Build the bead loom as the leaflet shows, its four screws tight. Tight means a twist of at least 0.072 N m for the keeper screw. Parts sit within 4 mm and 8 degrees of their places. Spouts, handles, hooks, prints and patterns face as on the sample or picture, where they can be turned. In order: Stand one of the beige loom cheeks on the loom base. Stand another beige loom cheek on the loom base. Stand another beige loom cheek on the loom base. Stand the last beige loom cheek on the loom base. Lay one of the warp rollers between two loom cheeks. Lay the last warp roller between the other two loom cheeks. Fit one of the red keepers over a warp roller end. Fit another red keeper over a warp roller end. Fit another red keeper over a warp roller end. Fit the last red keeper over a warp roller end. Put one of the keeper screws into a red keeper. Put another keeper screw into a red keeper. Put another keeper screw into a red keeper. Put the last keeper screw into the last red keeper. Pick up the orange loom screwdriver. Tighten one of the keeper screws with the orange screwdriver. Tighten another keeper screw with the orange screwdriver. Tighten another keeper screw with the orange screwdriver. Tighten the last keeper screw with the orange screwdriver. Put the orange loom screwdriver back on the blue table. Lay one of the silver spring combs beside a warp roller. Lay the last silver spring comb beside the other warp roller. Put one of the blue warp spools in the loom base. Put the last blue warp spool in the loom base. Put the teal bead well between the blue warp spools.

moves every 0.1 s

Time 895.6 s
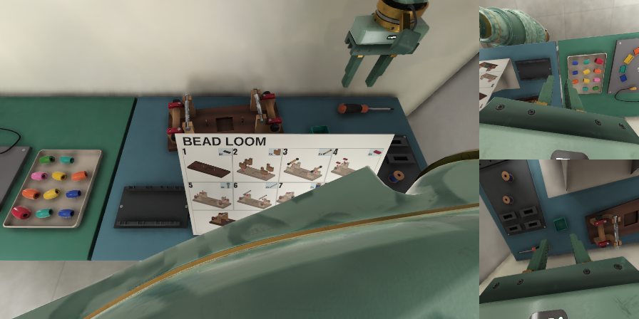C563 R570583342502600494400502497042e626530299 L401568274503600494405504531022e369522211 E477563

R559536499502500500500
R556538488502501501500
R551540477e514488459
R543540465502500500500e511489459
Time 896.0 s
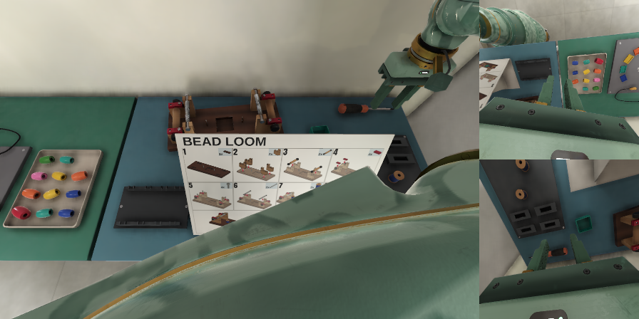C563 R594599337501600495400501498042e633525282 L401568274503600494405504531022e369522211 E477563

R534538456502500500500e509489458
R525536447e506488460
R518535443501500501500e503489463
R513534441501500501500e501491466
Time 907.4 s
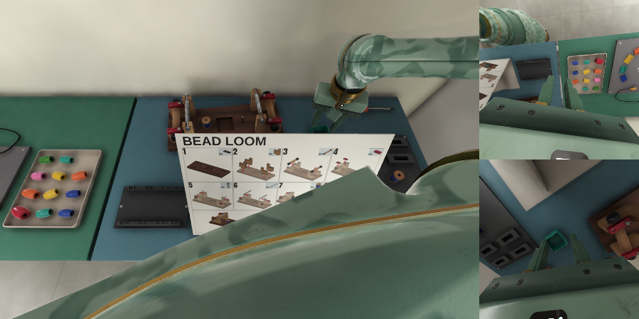C563 R560617337500600500404500527042e623537303 L401568274503600494405504531022e369522211 E477563

R567510472499510500500
R566512470500509499500
R565513469500509499500e516472455
R564515468500508500500
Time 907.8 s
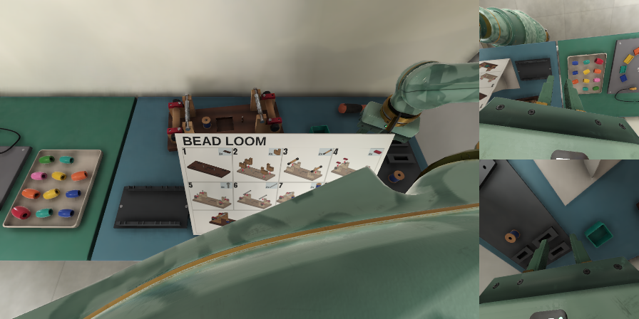C563 R588622325500600499409500541042e633524283 L401568274503600494405504531022e369522211 E477563

R561516469500507500500
R554518471499505500500
R544518476
R529517483500501499500
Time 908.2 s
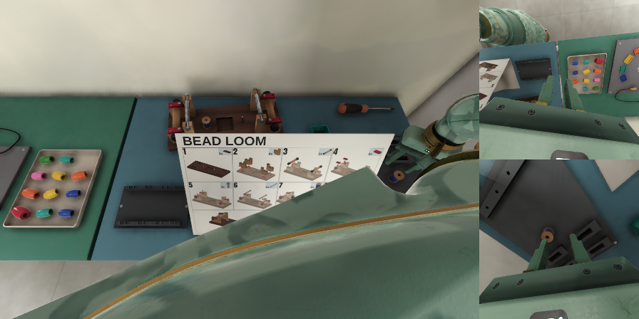C563 R612629313499600499413500549042e634517273 L401568274503600495405504531022e369522211 E477563

R516513490
R506507496
R502502499
hold
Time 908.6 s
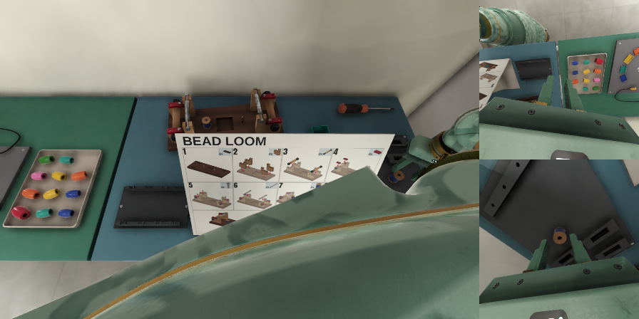C563 R618633310500600499413501549042e634518274 L401568274503600494405504531022e369522211 E477563

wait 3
R499500500
R498500500
hold
hold
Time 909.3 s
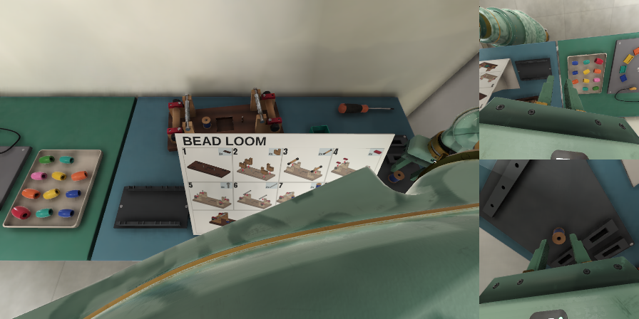C563 R618634310500600499413501549042e634518274 L401568274503600494405504531022e369522211 E477563

R500501500
R501507500
R501513501500500501500
R500517501
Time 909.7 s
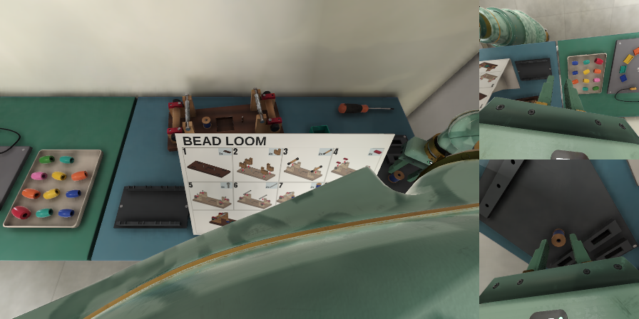C563 R618637310499600499413500549042e634520276 L401568274503600494405504531022e369522211 E477563

R500518500
R500514500
R500508499
R500503499
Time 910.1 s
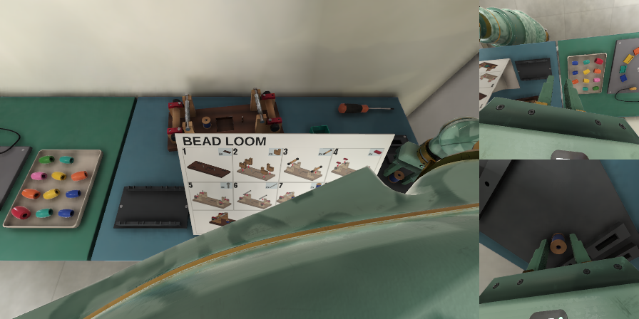C563 R618642310499600499413500549042e634523280 L401568274503600494405504531022e369522211 E477563

R500501500
hold
hold
R500499500500500500460
R500499500500500500460
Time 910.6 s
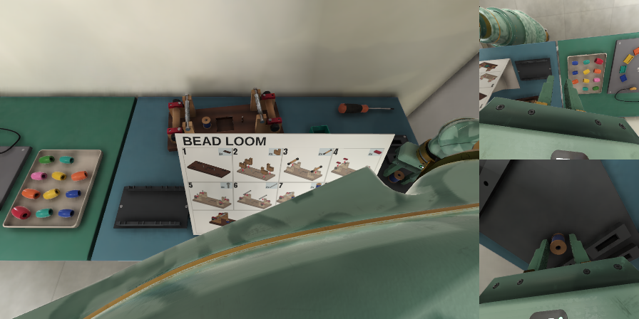C563 R618643310500600499413500549027e634523280 L401568274503600494405504531022e369522211 E477563

R500500500500500500473
hold
R500498499
R500492495498500499500e502498491
R496486492495499497500e502496490
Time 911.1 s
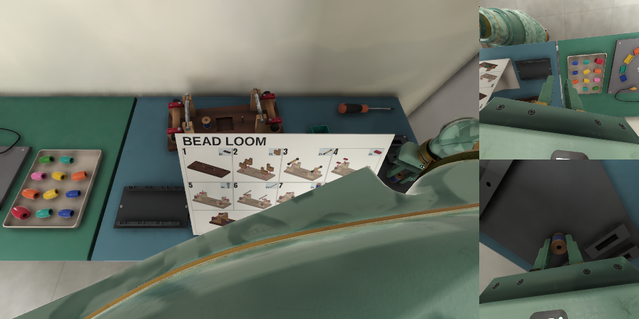C563 R618641309500600498413501549027e634523279 L401568273503600494405504531022e369522211 E477563

R484483494492495495500
R471482500491489495500
R462484512492483496500
R459487521495479498500
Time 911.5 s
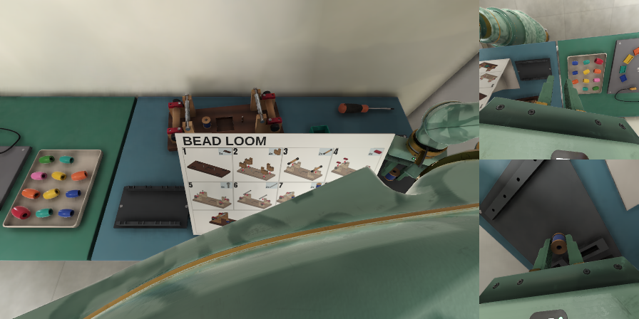C563 R608634310508599488407512535027e633524281 L401568274503600494405504531022e370522211 E477563

R458489526498478501500
R459489528500479502500
R458489529501479502500
R458488529501479502500
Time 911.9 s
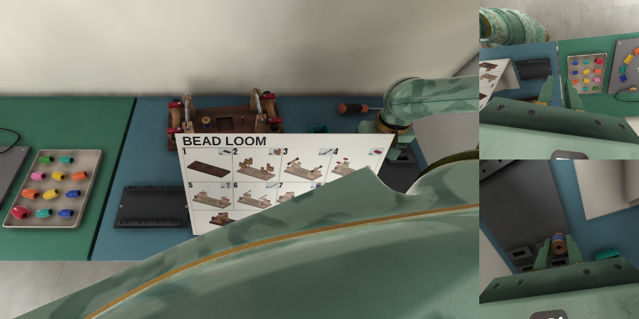C563 R590629321510599489401511505027e630531291 L401568274503600494405504531022e369522211 E477563

R457487528502480502500
R458486528503480502500
R457485527503481503500
R457484525503482503500
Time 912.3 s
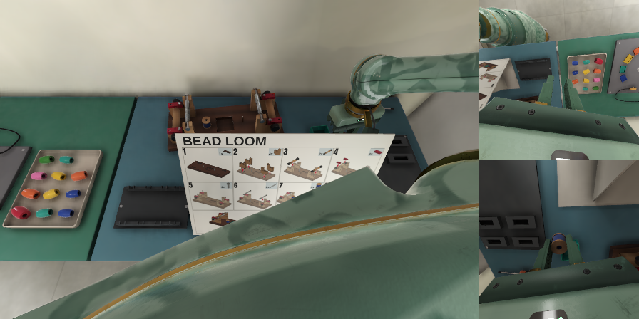C563 R575624331510599495403508479027e624538302 L401568274503600494405504531022e369522211 E477563

R456484524504482503500e480509526
R456483523504482503500
R455482522504483503500
R455481519504484503500
